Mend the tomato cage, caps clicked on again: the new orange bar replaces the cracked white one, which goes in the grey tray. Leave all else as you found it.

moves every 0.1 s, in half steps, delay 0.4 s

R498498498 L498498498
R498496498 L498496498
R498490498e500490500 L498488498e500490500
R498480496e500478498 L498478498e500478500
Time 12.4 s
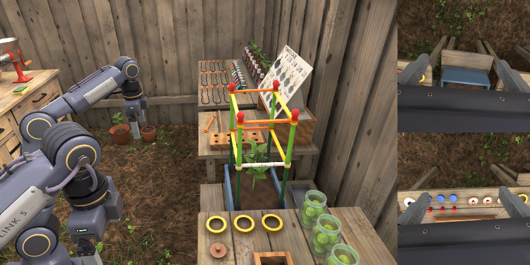C532 R451611330500600500495500600110e400584280 L440622458500600500495500600110e382588413

R498468496e500468498 L498468498e500468500
R498460498e500462500 L498458496e500462500
R498452498e502460504 L498450498e502460500
R498446498e502460506 L498446498e506460502
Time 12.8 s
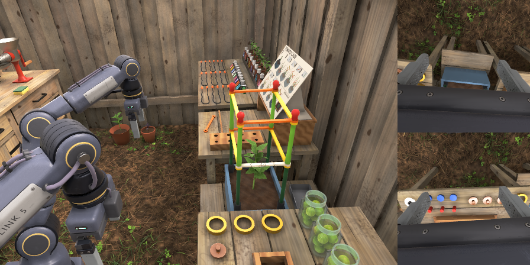C532 R451609330500600500495500600110e400583281 L440621458500600500495500600110e382588413

R498452498e502460504 L498452498e504460502
R498456498e502460502 L498454496e502460500
R498460496e500460500 L498460498e500460500
R498460496e500460500 L500458498e500460500
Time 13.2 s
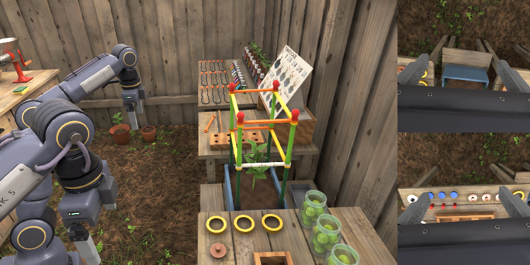C532 R451600330500600500495500600110e400575281 L440611458500600500495500600110e382580413

R498460498e500458498 L498460498e500458500
R498460498e500458500 L498460496e500458500
R498456498e500458500 L498456496e500458500
R498456498e502458502 L498452498e502458500
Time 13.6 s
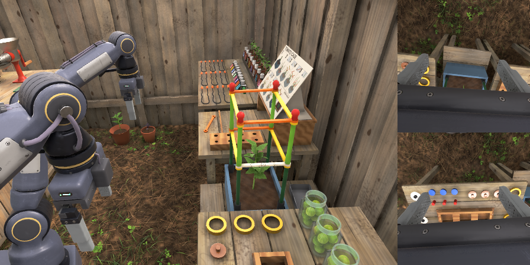C532 R451591330500600500495500600110e400567281 L440602458500600500495500600110e382571413

R498460498e500458500 L498456498e500458500
R498460498e500458500 L498460498e500458500
R498458496e500458500 L498458498e500458500
R498454496e502458502 L498452496e500458500
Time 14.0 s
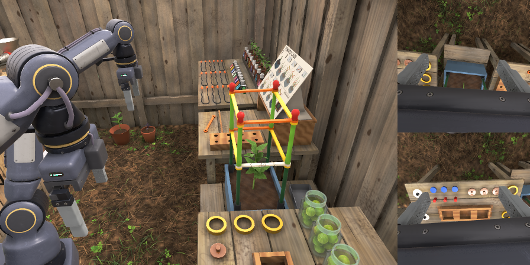C532 R451581330500600500495500600110e400558281 L440593458500600500495500600110e382562413

R498456498e500458500 L498454496e500458500
R498456498e500458500 L498456498e500458500
R498460496e500458500 L498460498e500458500
R498456496e500458500 L498456498e500458500
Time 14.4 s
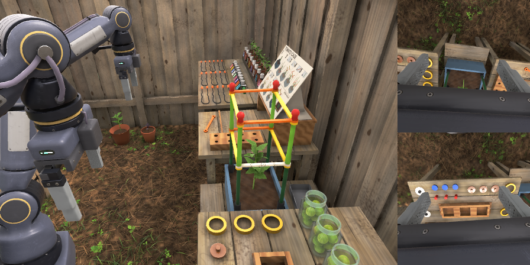C532 R451572330500600500495500600110e400548281 L440584458500600500495500600110e382552413

R498456498e500458500 L498456498e500458500
R498460498e500458498 L496460498e498458500
R498468498e498456494 L498468496e496456498
R496480496e498470494 L498478496e496468498
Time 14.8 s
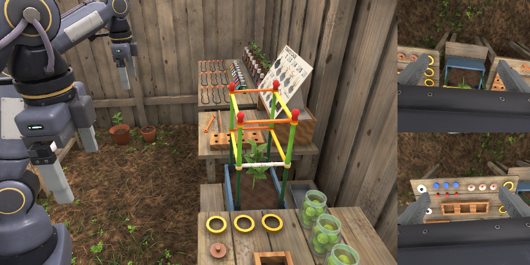C532 R452563330500600500495500600110e400539281 L440574458500600500495500600110e382543413

R496488496e498486498 L498486498e500486500
hold
hold
hold
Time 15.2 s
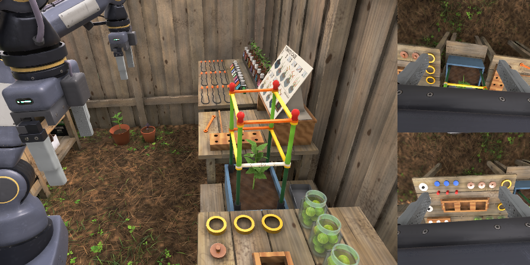C532 R452555330500600500495500600110e400529281 L440567458500600500495500600110e382534413

hold
B500501500
B502505500
R498498498 B504511500
B505517499
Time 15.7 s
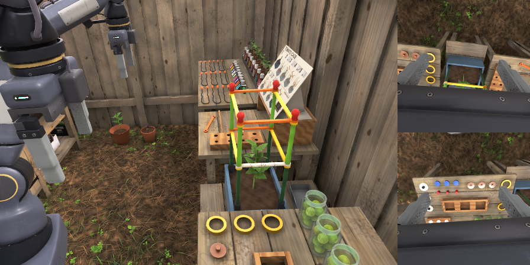C532 R451555330500600500495500600110e400528280 L440566458500600500495500600110e382532413

B507522499
B509526499
B510531499
B512536499
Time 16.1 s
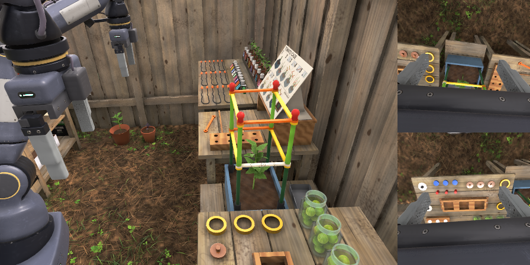C532 R452555333500600500495500600110e400528283 L441566461500600500495500600110e382532415

B513540499
B514544498
B516548498
B518553498
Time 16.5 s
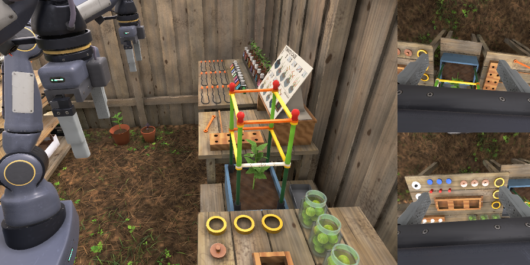C532 R456555345500600500496500600110e403528294 L445566473500600500496500600110e386532426

B518556498
B519559498
B520562498
B521564498
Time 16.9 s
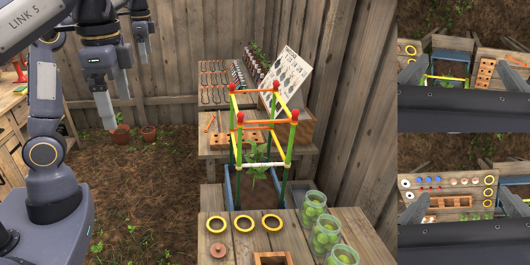C532 R462555365500600500496500600110e409528313 L452566493500600500496500600110e392532446

B522566498
B522568498
B522569498
B522568498
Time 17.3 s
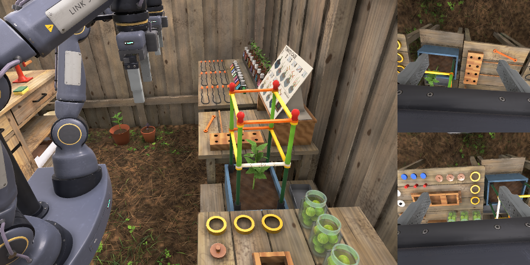C532 R469555391500600500497500600110e416528339 L460566520500600500497500600110e400532472

B523570497
L498498496 B523569497
B523568498
B522568498
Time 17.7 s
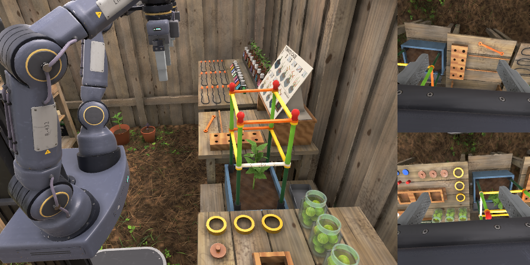C532 R478555421500600500498500600110e424528369 L470566550500600500497500600110e409532501

B521566498
B521565498
B521563498
B520560498
